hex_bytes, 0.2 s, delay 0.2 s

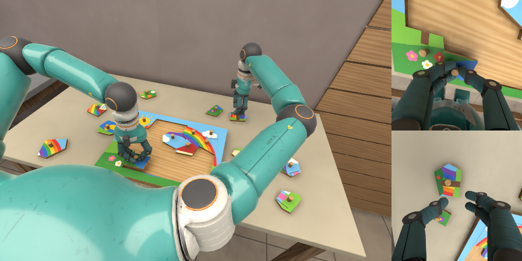R 204 496 645, 0 100 -1, 8 -1 -100, 30, tips 0 -24 145, 12 23 147, -12 23 147. L -163 509 379, 0 100 0, 100 0 -3, 3, tips 0 11 146, 12 -10 146, -12 -8 147. Base. Camera 1325, 4 70 71, 100 -6 0

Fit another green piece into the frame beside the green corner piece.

84E7C8812800800800C1C800800800800800800800800800800800800800800800FF3800800800800800800800800800800800800
